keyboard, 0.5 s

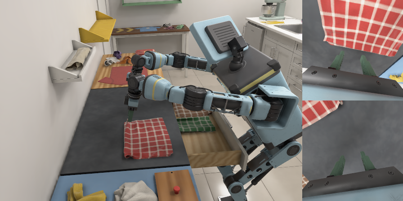R -142 686 1433, -20 97 -10, -97 -19 12, 48. L -143 687 1130, -24 97 -3, 7 -1 -100, 50. Base. Camera 1600, -2 46 89, 100 4 0

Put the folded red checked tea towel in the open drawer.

R> d44 f1 s49 k1 e18 l1 z3 L> s4 z3
